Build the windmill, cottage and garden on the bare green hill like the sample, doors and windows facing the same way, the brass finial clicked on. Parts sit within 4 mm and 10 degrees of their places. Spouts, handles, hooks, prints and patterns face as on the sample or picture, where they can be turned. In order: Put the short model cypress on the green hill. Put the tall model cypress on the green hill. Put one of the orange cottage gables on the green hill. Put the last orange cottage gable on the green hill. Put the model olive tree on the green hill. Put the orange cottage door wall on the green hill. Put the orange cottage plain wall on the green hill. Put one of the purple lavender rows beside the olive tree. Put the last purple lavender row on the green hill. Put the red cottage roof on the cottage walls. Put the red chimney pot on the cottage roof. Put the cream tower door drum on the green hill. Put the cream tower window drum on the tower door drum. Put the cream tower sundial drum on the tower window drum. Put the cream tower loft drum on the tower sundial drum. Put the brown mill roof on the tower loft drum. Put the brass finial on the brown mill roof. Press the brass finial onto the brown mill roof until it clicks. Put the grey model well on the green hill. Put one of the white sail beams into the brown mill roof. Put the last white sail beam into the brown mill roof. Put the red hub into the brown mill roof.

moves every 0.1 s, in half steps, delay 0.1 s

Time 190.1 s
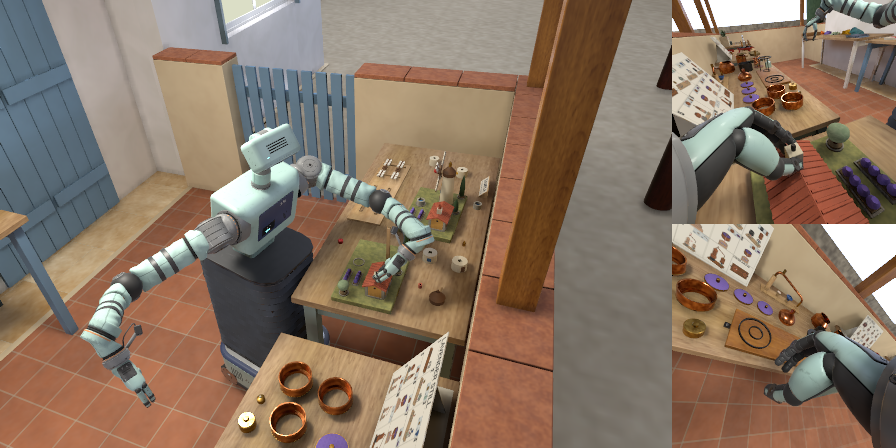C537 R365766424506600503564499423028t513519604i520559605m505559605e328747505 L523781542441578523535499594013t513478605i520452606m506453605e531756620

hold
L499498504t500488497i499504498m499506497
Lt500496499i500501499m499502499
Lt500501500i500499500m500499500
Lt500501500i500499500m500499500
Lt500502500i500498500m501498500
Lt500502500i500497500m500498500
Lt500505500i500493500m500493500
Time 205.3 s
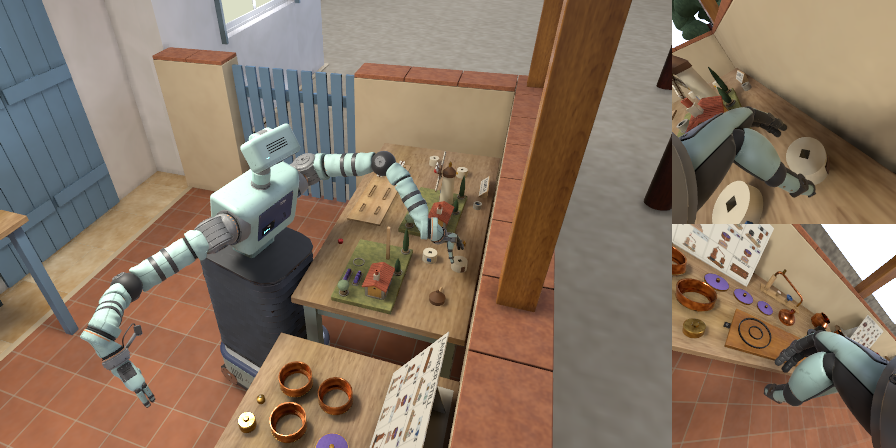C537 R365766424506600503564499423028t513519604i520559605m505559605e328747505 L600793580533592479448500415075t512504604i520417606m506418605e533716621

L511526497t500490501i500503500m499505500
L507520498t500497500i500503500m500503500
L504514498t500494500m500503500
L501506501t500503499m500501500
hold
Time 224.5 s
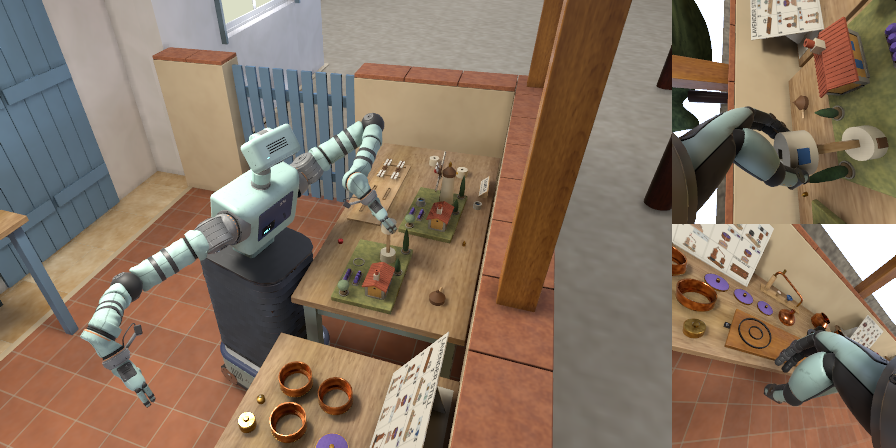C537 R365766424506600503564499423028t513519604i520559605m505559605e329747505 L536762588547585523456501590048t512493605i521432605m505432605e526698667

L499548501
L500552503
L499552504
L499552504
L499552501t502478497i498510499e515524474
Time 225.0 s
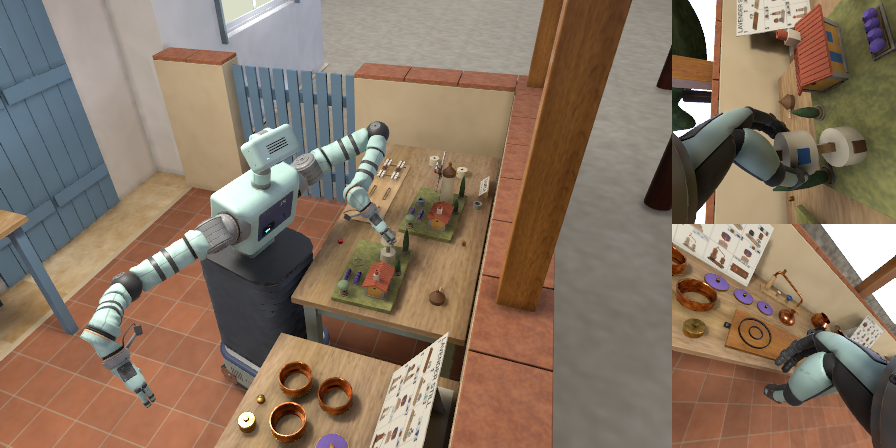C537 R365766424506600503564499423028t513519604i520559605m505559605e329747505 L536776588547585523456501590048t512493605i521432605m505432605e530705662

L499544501
L499534501
L499522501
L499512504
L499504504
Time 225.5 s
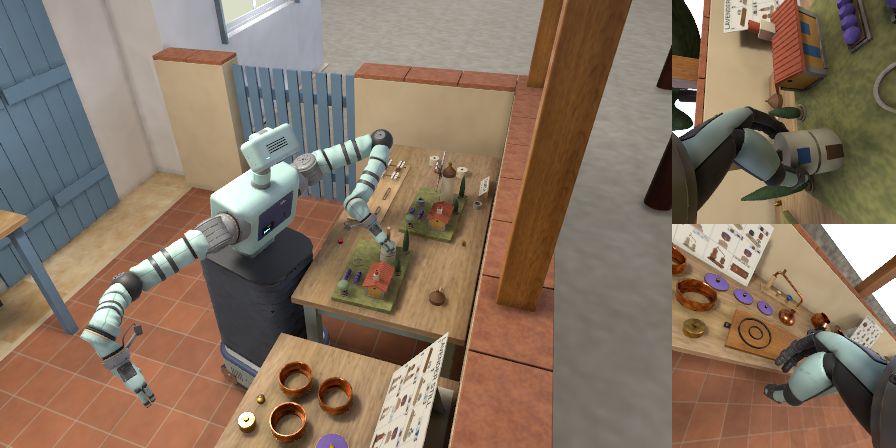C537 R365766424506600503564499423028t513519604i520559605m505559605e328747505 L536787588548585523456501590048t513493605i520432605m505432605e534711657

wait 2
Lt500489499i500505500m500506499
Lt499500500i500501500m500501500
Lt500501500i500499500m500499500
Lt500501500i500498500m500498500
Lt500501500i500497500m500498500
Lt500502500i500497500m500497500
Lt500505500i500494500m500493500
Lt500504500m500494500
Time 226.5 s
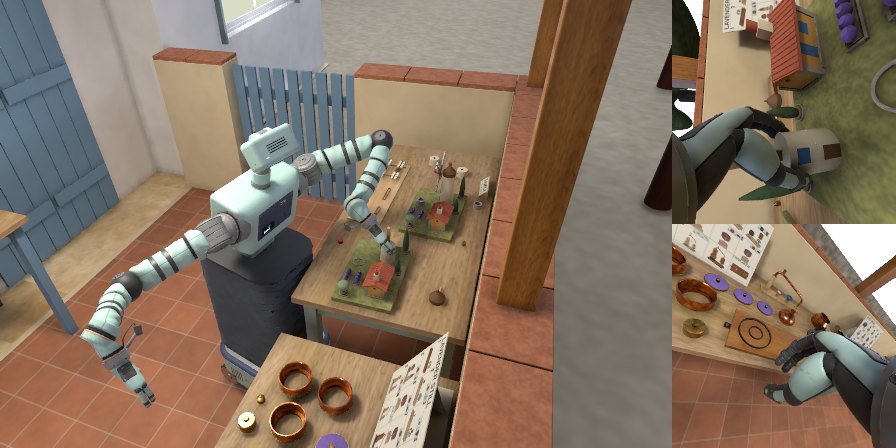C537 R365766424506600503564499423028t513519604i520559605m505559605e328747505 L536787588547585523456501590054t513496605i520428605m505429605e534711657

Lt500501500
hold
L496492499t500502500i500497500m500497500
L490480496i500497500
L483464495499502501500
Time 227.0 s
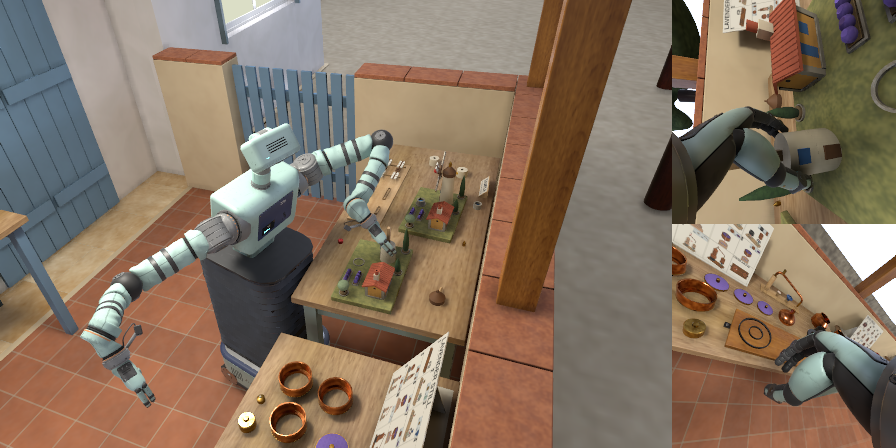C537 R365766424506600503564499423028t513519604i520559605m505559605e328747505 L536787588547585523456501590063t513499605i520423605m505423606e534711657

L475448492498504506500e486460501
L474440493496504510500e465408488
L479434500495508517500e441378503
L482428508493510523500e444422551
L482424514490512526500e460488590
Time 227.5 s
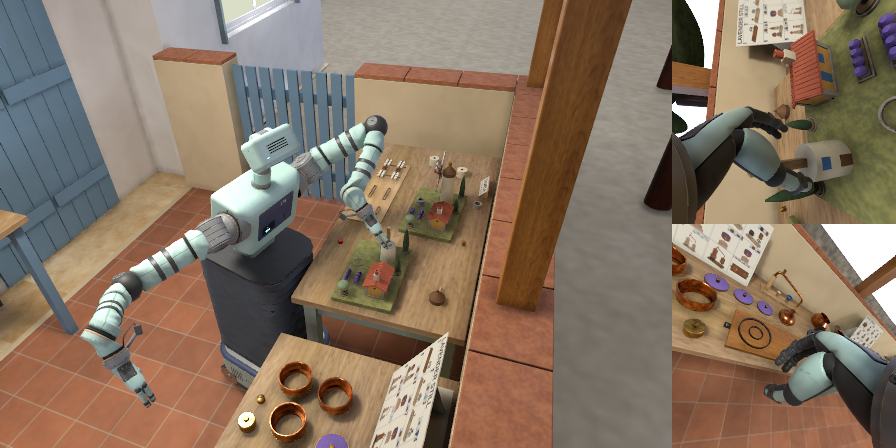C537 R365766423506600503564499423028t513519604i520559605m505559605e328747505 L530774586541589519460499592068t513501605i520421605m505421606e526692657

L486424519490514529500e468520600
L487426526491516532500e467536597
L485426535489516530500e466544590
L479438545490516529500
L476456554492514527500
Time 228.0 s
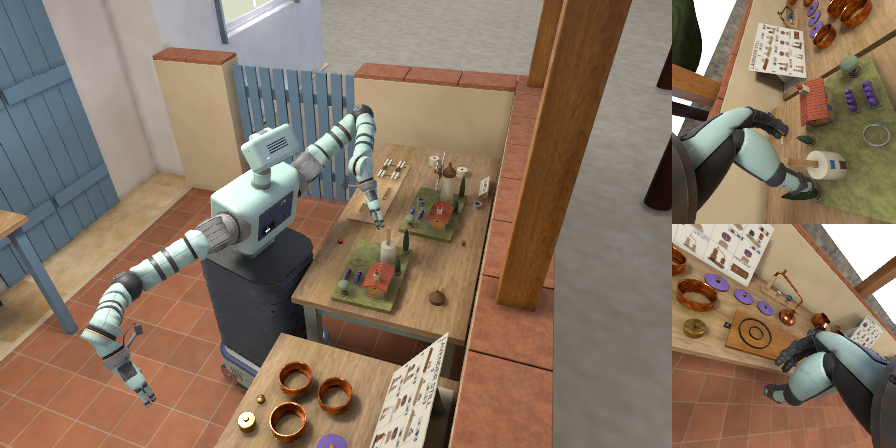C537 R365766424506600503564499423028t513519604i520559605m505559605e329747505 L524754591517598506473499596068t513501605i520421605m505421605e516697684

L478482552494510522500
L483502544497508513500
L492508527
hold
L497500503501500501500
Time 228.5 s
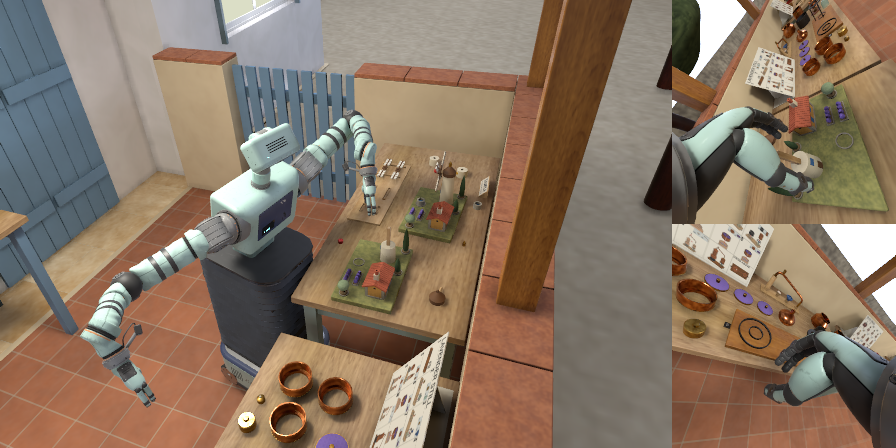C537 R365766424506600503564499423028t513519604i520559605m505559605e329747505 L519749602501600499482501598068t513501605i520421605m505421605e508709698

L499498501
hold
B499504500
L499498504 B497512500
B495522500
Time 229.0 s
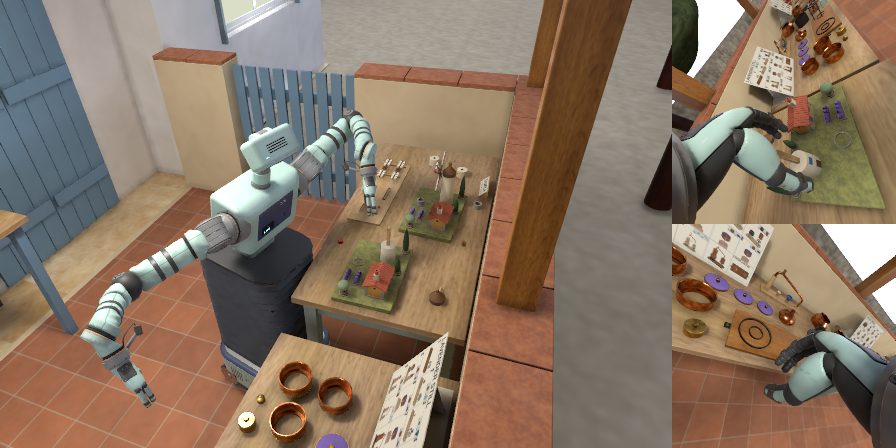C537 R365766424506600503564499423028t513519604i520559605m505559605e329747506 L519749602500600500482500598068t513501605i520421605m505421605e508709699

B492531500
B490540500
B488548499
B487554499
B486558500
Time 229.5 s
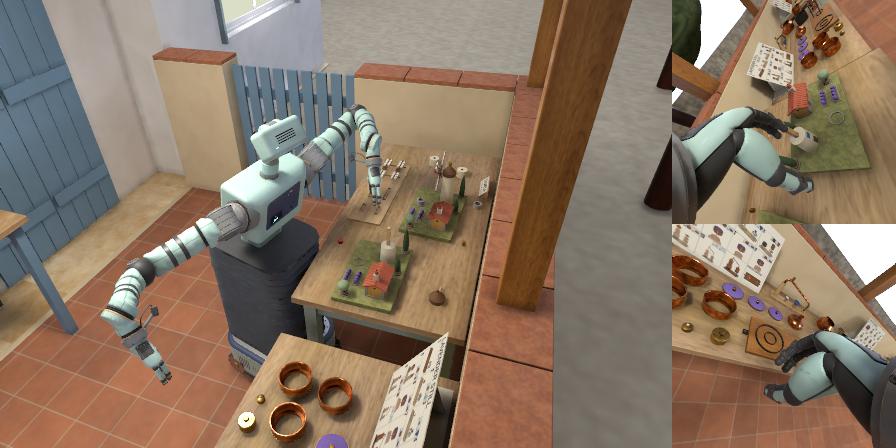C537 R372766443506600503564499423028t513519604i520559605m505559605e335747524 L526750621500600500483500598068t513501605i520421605m505421605e515709717

B485561500
B484564500
B484564500
B485562499
B486559499
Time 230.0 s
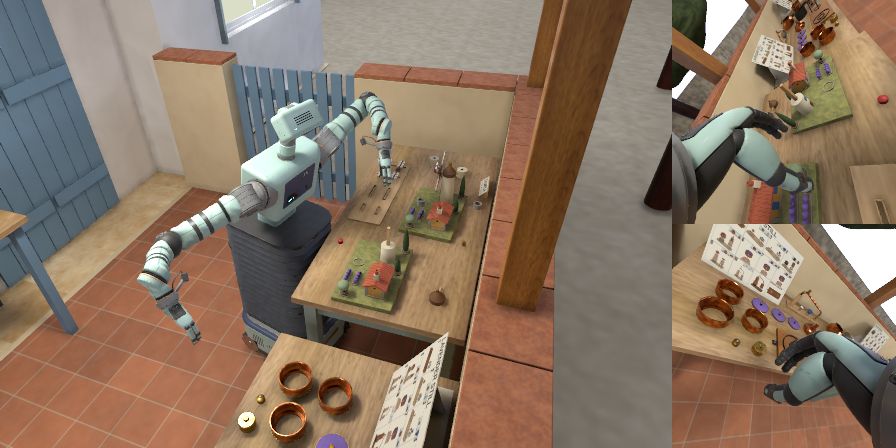C537 R384766476506600503564499423028t513519604i520559605m505559605e348747557 L539750654500600500483500598068t513501605i520421605m505421605e528709750

B486555500
B487548500
B490541500
B492534500
B494525500
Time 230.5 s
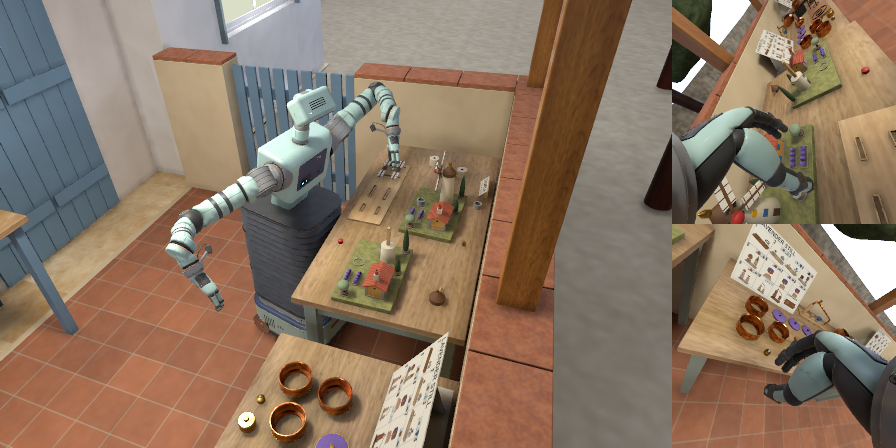C537 R395765504506600503563498423028t513519604i520559605m505559605e359747585 L549750682500600499483501599068t513501605i520421605m505421605e539709778

B496515500
hold
hold
hold
hold
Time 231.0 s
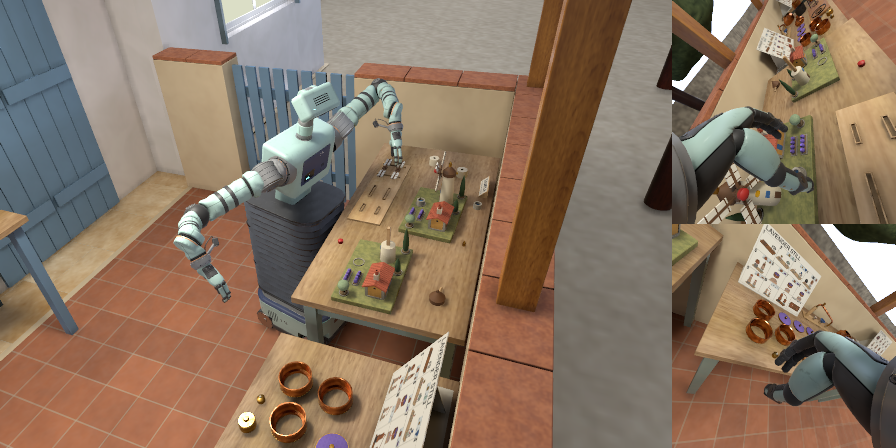C537 R397766511506600503563499423028t513519604i520559605m505559605e362747592 L552750689500600500483500599068t513501605i520421605m505421605e542709785

hold
L502494507
L499478504
L499458501i500499500m500499500
L499440501
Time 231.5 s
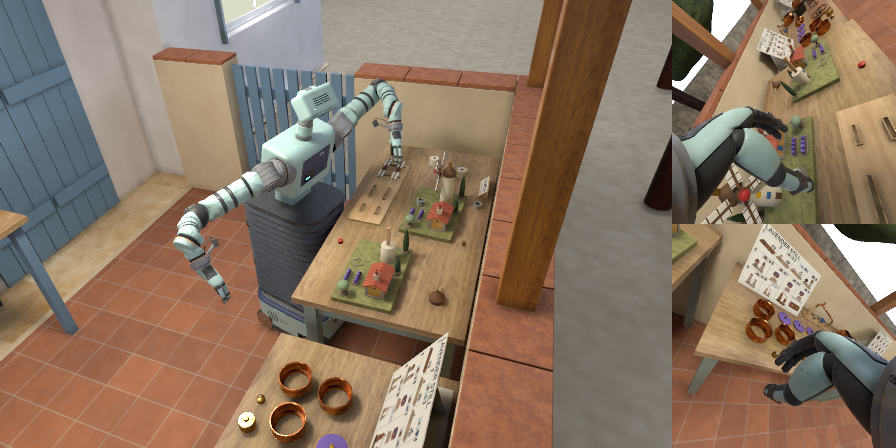C537 R397766511506600503563499423028t513519604i520559605m505559605e361747592 L552748689500600500483500598068t513501605i520421605m505421605e541709785

L499432501
L499442501
L499458504
L499476504
hold
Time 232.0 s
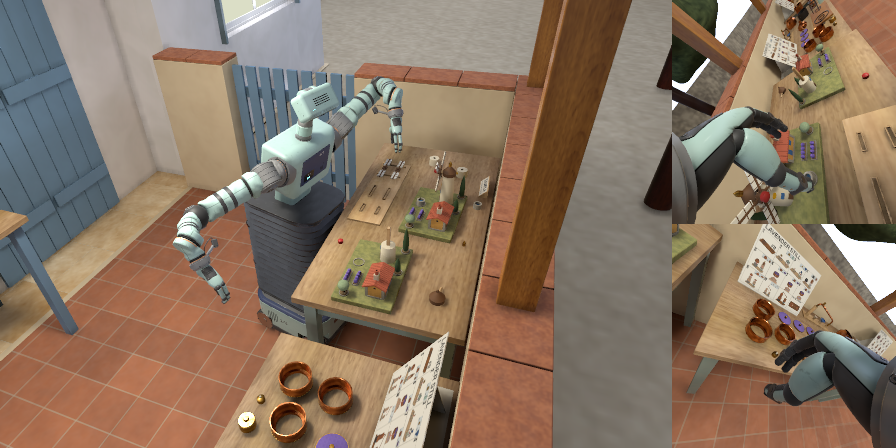C537 R397766511506600503563499423028t513519604i520559605m505559605e361747592 L552733689500600500483500599069t513501605i520420605m505420605e542705783

hold
hold
L501498501
L509494502500498497500
L524490503501496493500
L541484502502494486500
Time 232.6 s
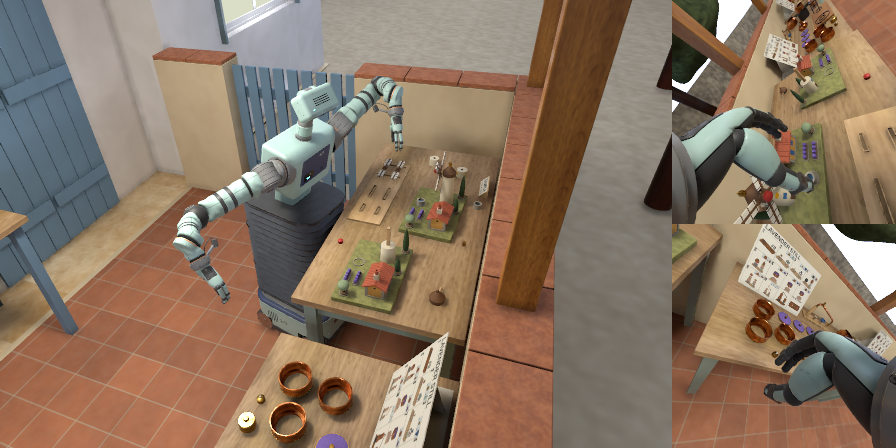C537 R397766511506600503563499423028t513519604i520559605m505559605e361747592 L553732689501600500482500598069t513501605i520420605m505420605e542705783

L555478504503494481500
L568472505503492479500e513492485
L582466504503488476500e519494479
L591464506504486474500e523498477
L595460507505486473500e525500474
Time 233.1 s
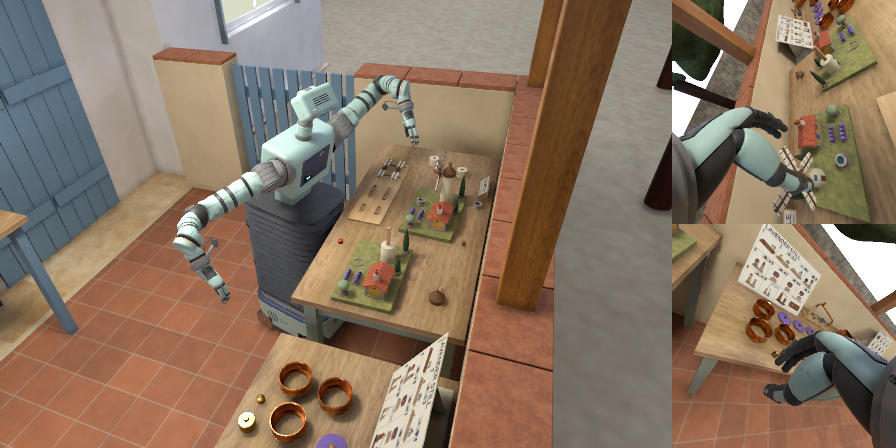C537 R397766511506600503563499423028t513519604i520559605m505559605e361747592 L570725689518598503475501597069t513501605i520420605m505420605e545703779

L601460512504484471500e530510473
L606464519501482474500e531520474
L608472529502478480500e533528475
L607480542502476483500e530532478
L604494555501474487500e526540486
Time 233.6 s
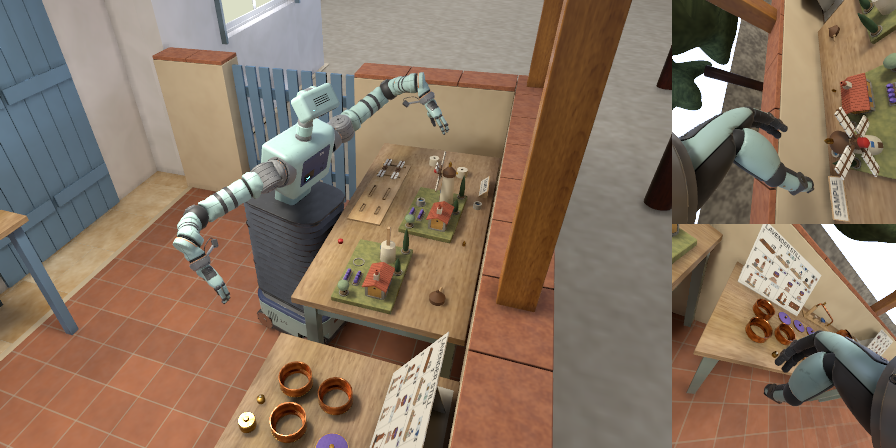C537 R397766511506600503563499423028t513519604i520559605m505559605e361747592 L600716692538592511460505592069t513501605i520420605m505420605e553706772

L600508571500470492500e523546489
L593520585501468496500e518550495
L584532596500466500500e517558499
Re501496501 L571540603500468503500e509554505
L556548606503470505500e505546507
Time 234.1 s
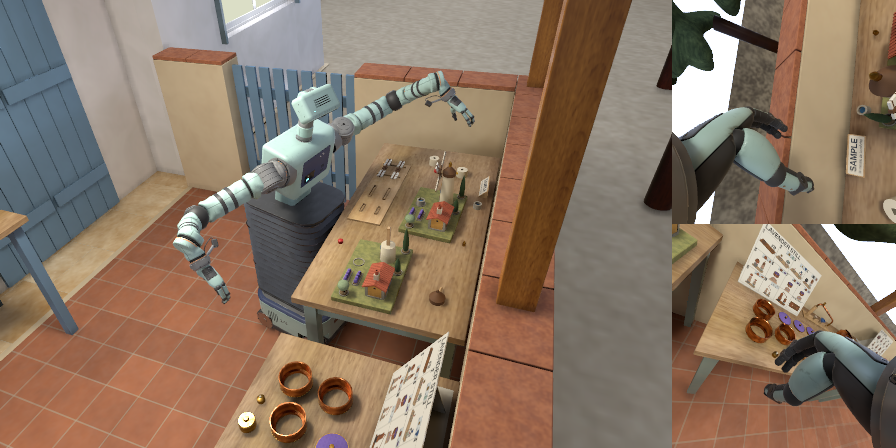C537 R397766511506600503563499423028t513519604i520559605m505559605e361747592 L627720712537590522437507577069t513501605i520420605m505420605e558719770

Re504506498 L540550600505472507500e500544508
L529544585502476507500e499540507
L518530567500480506500e495526509
L508524545502486504500e500518503
Re499494499 L503510521e500512500
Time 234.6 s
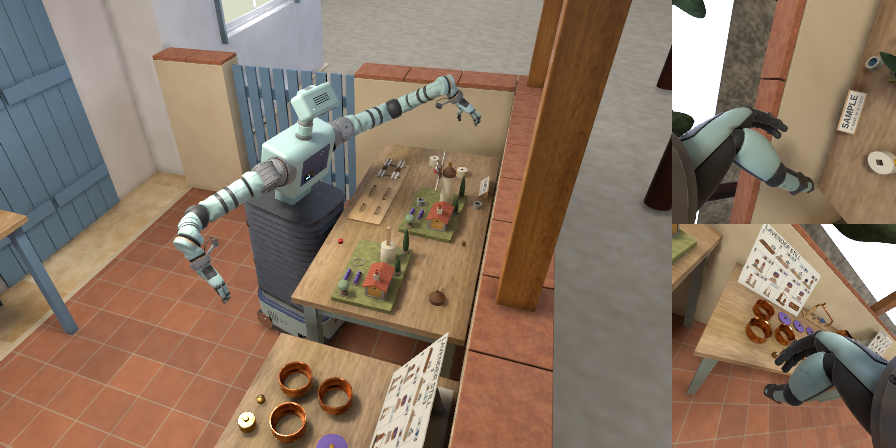C537 R397766511506600503563499423028t513519604i520559605m505559605e362748592 L638733737524592530420501560069t513501605i520420605m505420605e558730773

L499498507503498500500
L497498503
hold
hold
hold
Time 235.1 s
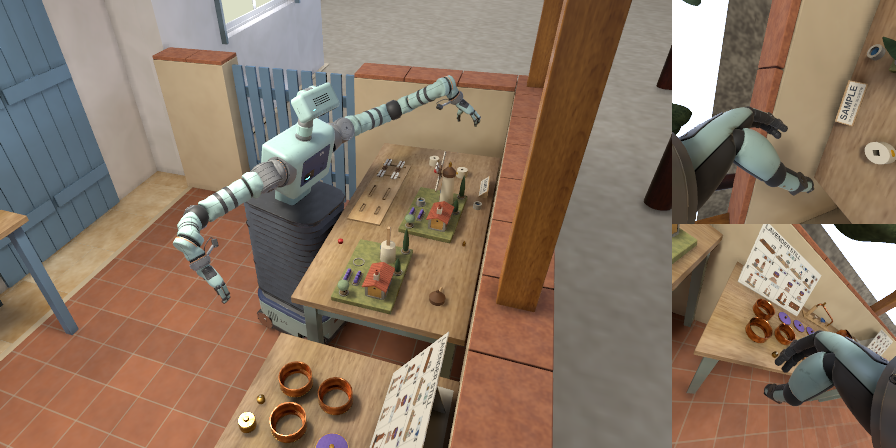C537 R397766511506600503563499423028t513519604i520559605m505559605e361747592 L638734739522592532418500557069t513501605i520420605m505420605e558731773

L499522501
L499548501
L499574501
L499592501
L497600503
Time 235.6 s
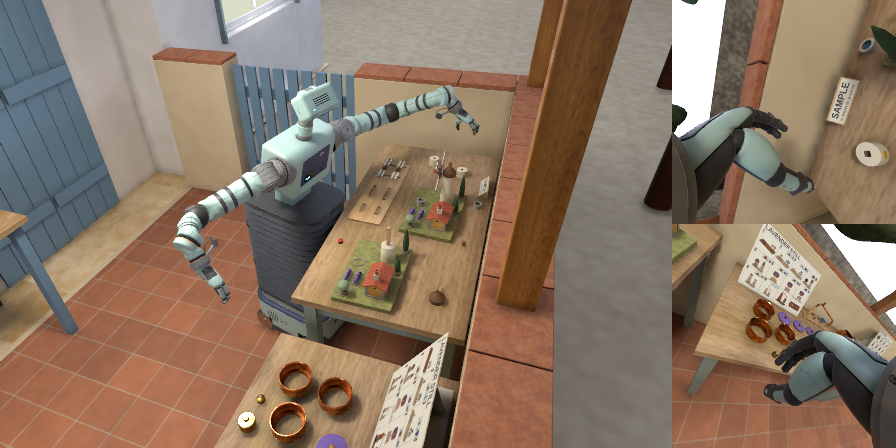C537 R397766511506600503563499423028t513519604i520559605m505559605e361747592 L638747739523592532418500557069t513501605i520420605m505420605e556735776

L497602503
L499602501
L499602501e487562499
L499598501
L499592501
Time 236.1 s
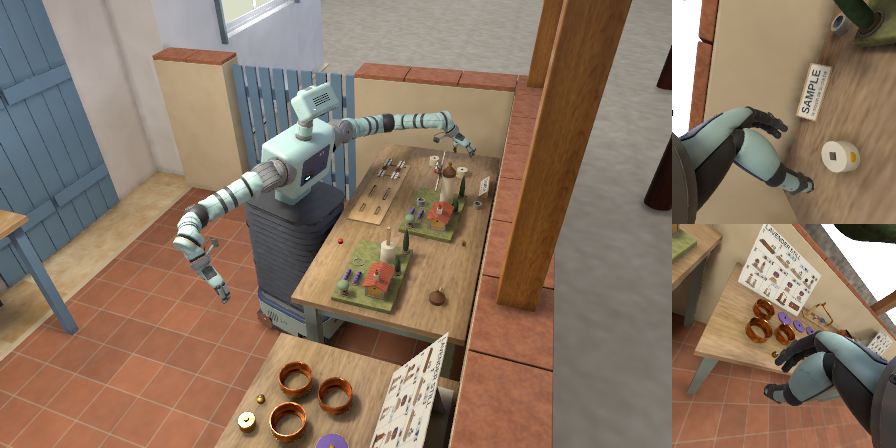C537 R397766511506600503563499423028t513519604i520559605m505559605e361747592 L638777739522592532418500558069t513501605i520420605m505420605e551750779

L499572501
L499550501
L497524500
hold
hold
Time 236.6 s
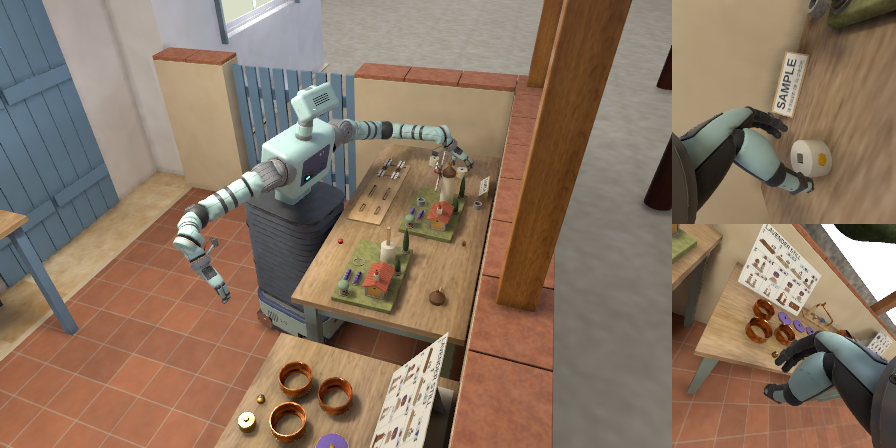C537 R397766511506600503563499423028t513519604i520559605m505559605e361747592 L638792739522592532418500557069t513501605i520420605m505420605e549759778

hold
hold
hold
L500496500
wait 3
L503514508i500501500m500501500
L506530514t500498500i500502500m500502500
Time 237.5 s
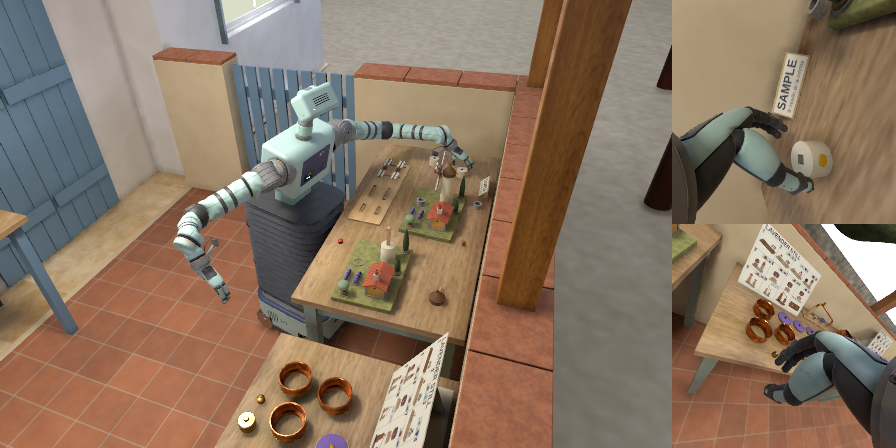C537 R397766511506600503563499423028t513519604i520559605m505559605e361747592 L638792739522592532418500558069t513501605i520420605m505420605e549759778

L506534514t500496500i500501500
L506528511t500490501i500504501m500504500
L505522510t500497500i500504500
L503516508t500494500m500503500
L500506506t500502500i500499500
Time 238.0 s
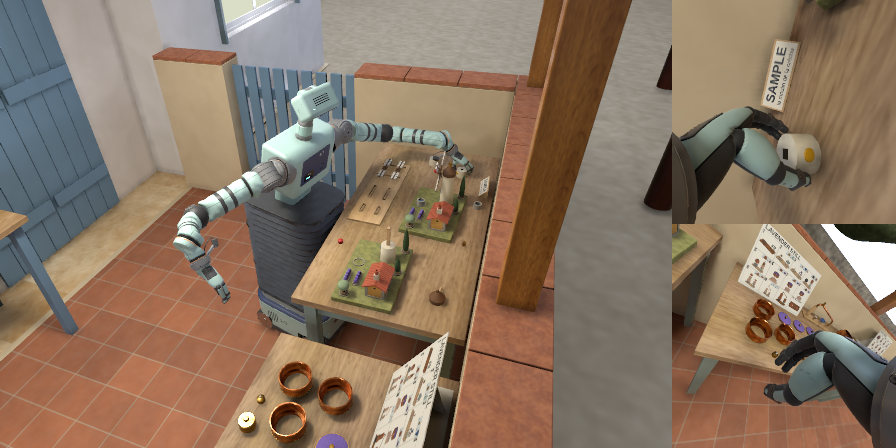C537 R397766511506600503563499423028t513519604i520559605m505559605e361747592 L640800742522592532418500558058t513494605i520424606m505424605e548763777

Lt500499500i500500499m500502500
Lt500503500m501500500
Lt500500499i500501500m501503500
L499498501t500498500i500505501m500505500
Lt500497500i500506501
Lt500495500i500504500m500505500
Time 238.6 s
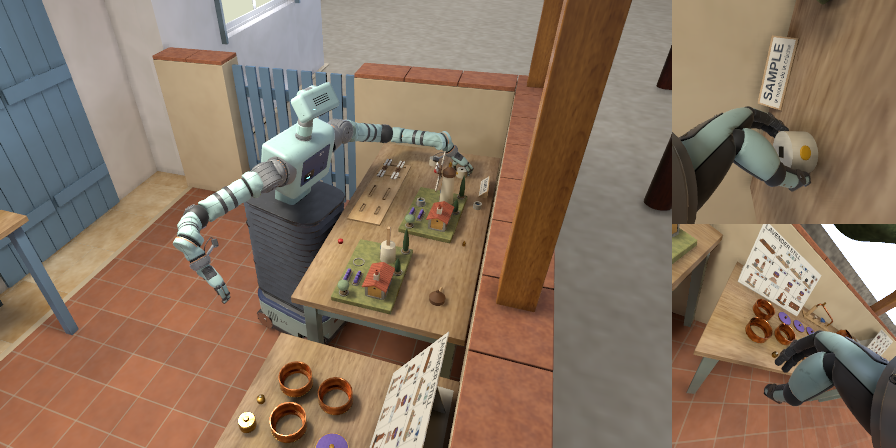C537 R397766511506600503563499423028t513519604i520559605m505559605e361747592 L641801743522592532418500558055t513494605i520426605m506428606e548763777

Li500503500m500505500
Lt500501500i500503500m500505500
Li500504500m500500499
Lt500496500i500500499m500502500
Lt501486499i500503500m500505499
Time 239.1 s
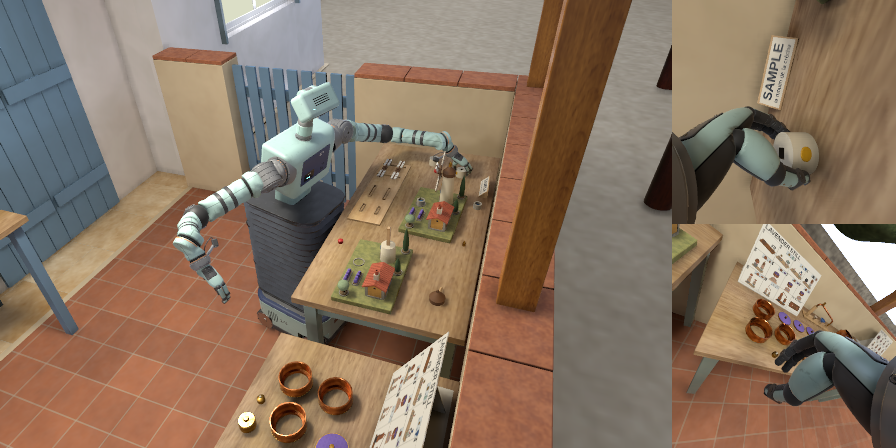C537 R397766511506600503563499423028t513519604i520559605m505559605e361747592 L641801743522592532418500558049t513494605i520432606m505432605e548763777

Lt501478497i499506499m500509498
L499494501t501478496i499509499m500510497
L499486501t501478496i499511499m500513497
L499474501
L499464501
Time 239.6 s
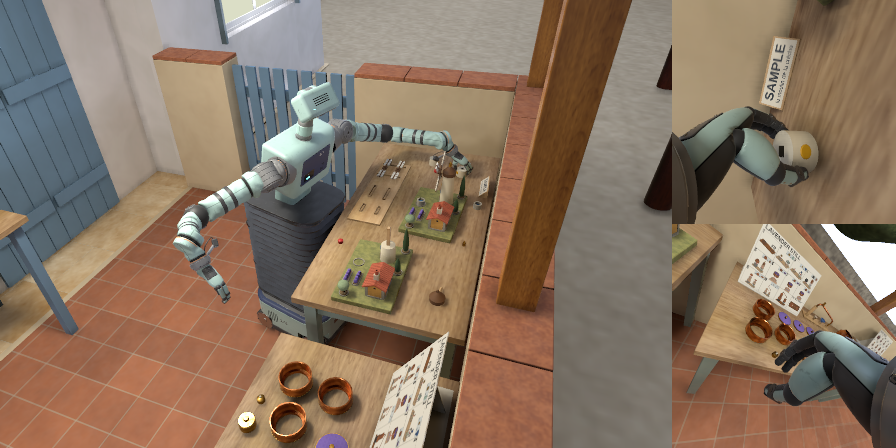C537 R397766511506600503563499423028t513519604i520559605m505559605e361747592 L641800743522592532418500558045t513490605i520431605m505433605e548763777

L499460501
L499474501
hold
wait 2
L497496500
L498482496
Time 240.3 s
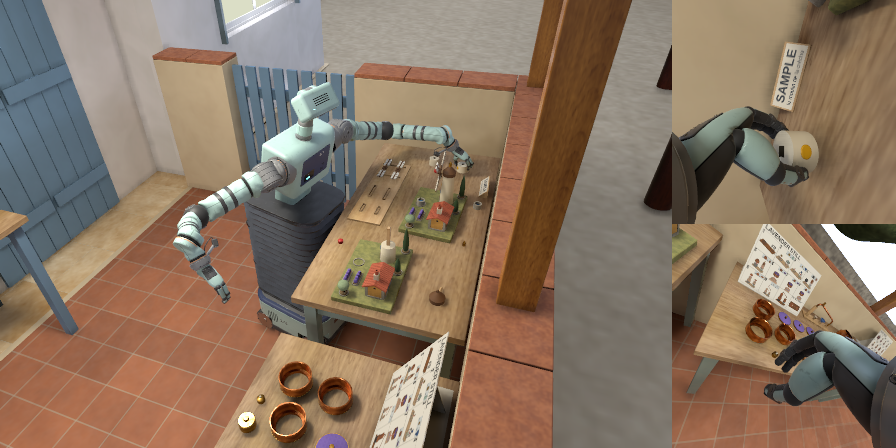C537 R397766511506600503563499423028t513519604i520559605m505559605e361747592 L641794743522592532418500557045t513490605i520432606m506433605e549760778

L498462490
L496438480500502500500
L495418466500504500500
L492408455500506500500
L487408448500506500500
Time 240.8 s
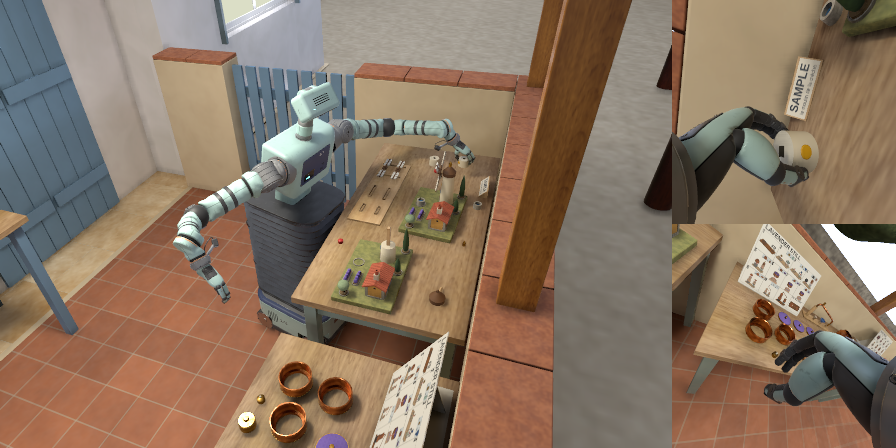C537 R397766511506600503563499423028t513519604i520559605m505559605e361747592 L640782738523592532419500559045t513490605i520432606m506433605e552754777

L484410443499508501500
L482414439499508501500
L479416436499508499500
L476422433499508499500
L473426428499508501500e530482452
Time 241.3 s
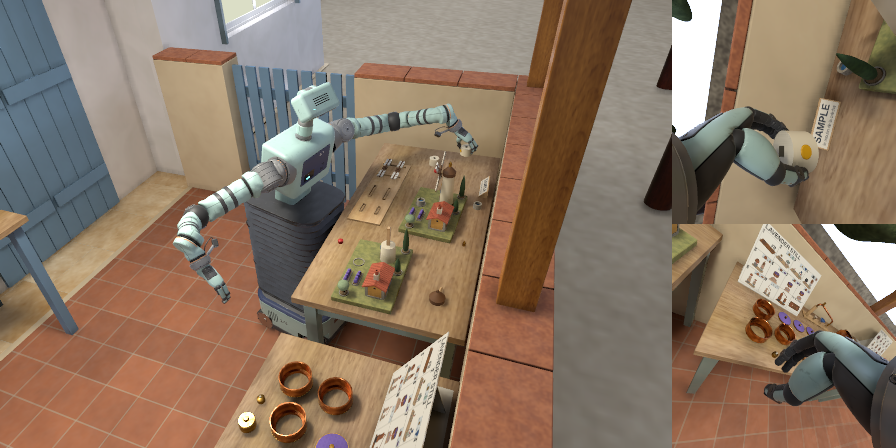C537 R397766511506600503563499423028t513519604i520559605m505559605e361747592 L636758721525592530423500564045t513490605i520432606m506433605e559744770

L470428425499508501500
L467432425500508500500
L466436424500508500500
L463438421497508500500
L458442420497508500500
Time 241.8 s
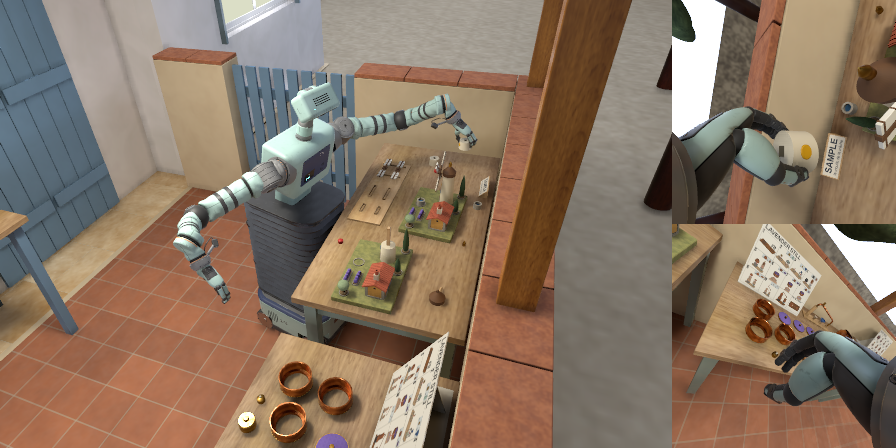C537 R397766511506600503563499423028t513519604i520559605m505559605e361747592 L628739700527592528428499570045t513490605i520432606m506433605e566736756

L457448419500508500500
L456452418500508500500
L453458418499508501500
L450462418497508500500
L448466417499510499500t499479496e504480429
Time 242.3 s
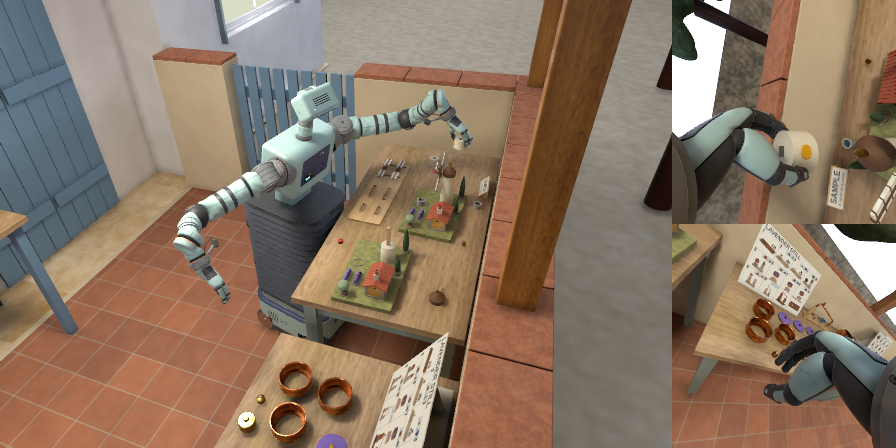C537 R397766511506600503563499423028t513519604i520559605m505559605e361747592 L615726676528592526434499575045t513490605i520432606m506433605e570727739

L446470417499510501500e501482426
L443476417499508501500
L441480416499508499500
L440484417497508500500
L437492420499508501500
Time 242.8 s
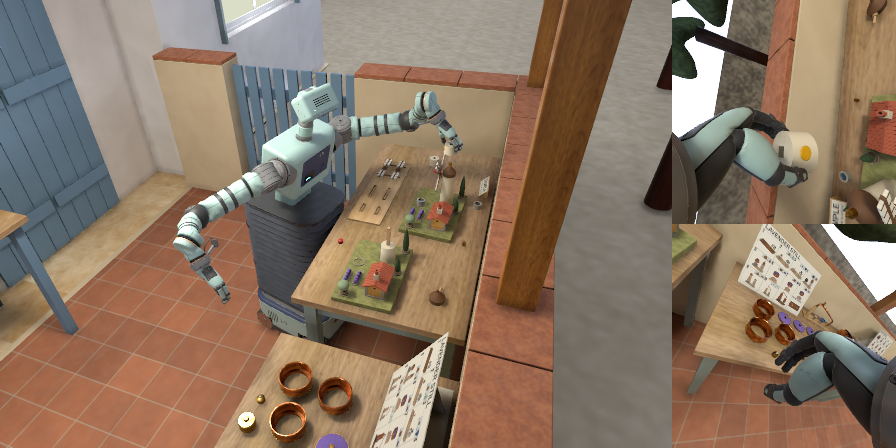C537 R397766510506600503563499423028t513519604i520559605m505559605e361747592 L600719651531592524440499580045t512490604i520432606m506433605e570720720

L436496422499508501500t502478497
L436500422497508500500e479496428
L433506422499508499500e476502428
L432512423500508500500e472502429
L432518426499510501500
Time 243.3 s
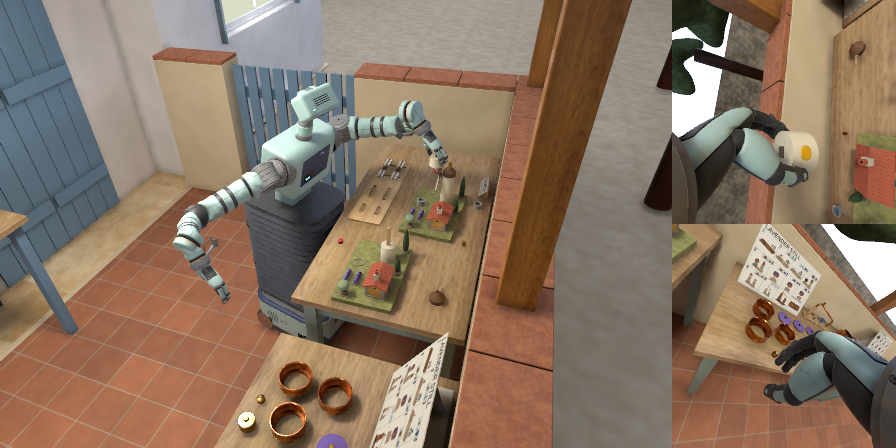C537 R397766511506600503563499423028t513519604i520559605m505559605e361747592 L582719628532592521446500584045t513490605i520432606m506433605e564717701

L431522430499510501500
L431530433497508500500
L430534435497508500500
L428540439500508500500
L429546442500508500500
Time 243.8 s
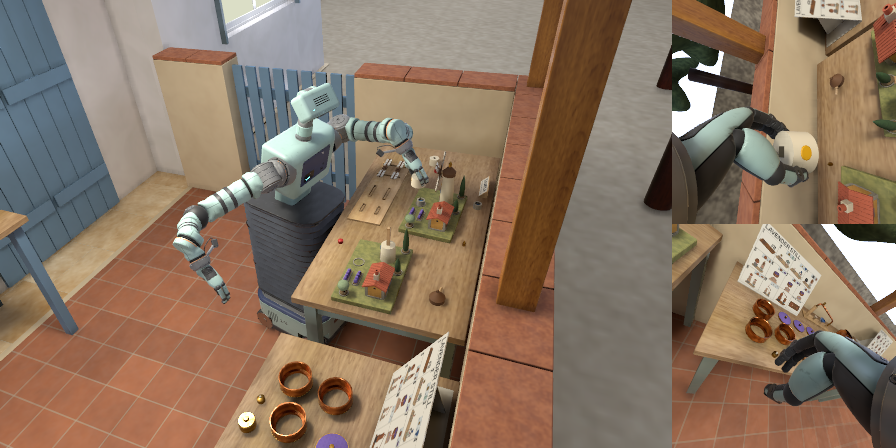C537 R397766511506600503563499423028t513519604i520559605m505559605e361747592 L562727607533593518453500588045t513490605i520432606m506433605e555719684

L432552447497508500500
L432558453497508500500
L437564460499508501500
L444568466
L456562477
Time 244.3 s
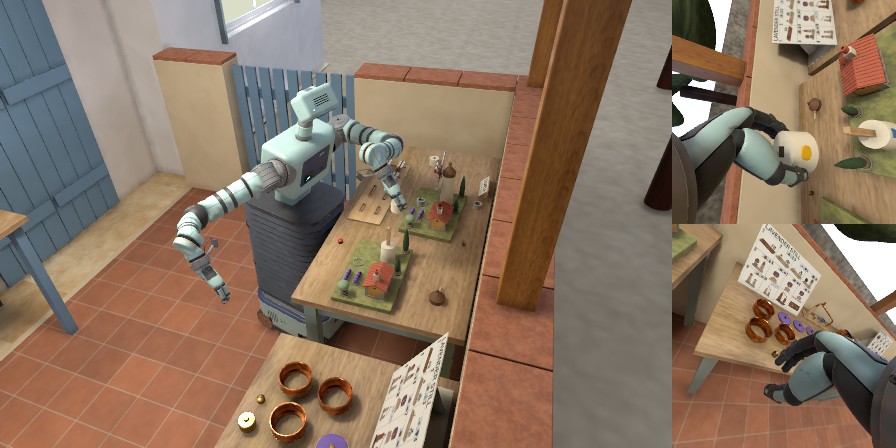C537 R397766511506600503563499423028t513519604i520559605m505559605e361747592 L543743592534593516460500591045t513490605i520432606m506433605e546726673

L470550489
L484530497
L495510503
hold
hold
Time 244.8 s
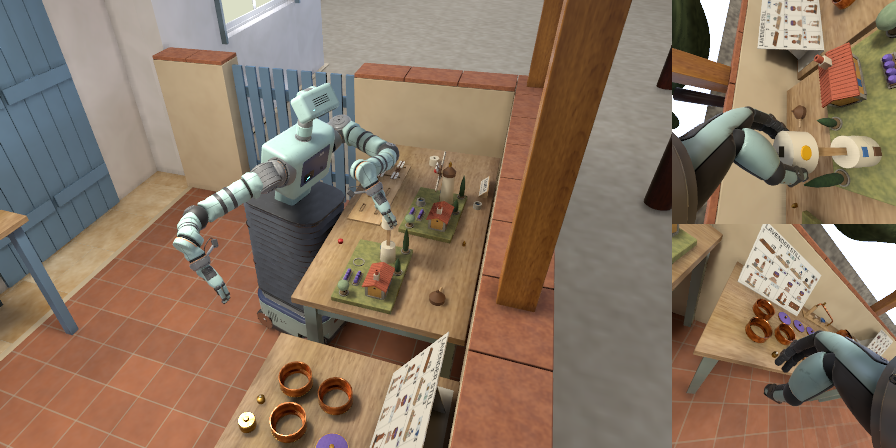C537 R397766511506600503563499423028t513519604i520559605m505559605e361747592 L536756588534593515460500592045t513490605i520432606m506433605e542732669

hold
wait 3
Lt502478496
hold
hold
L500500503500502500500
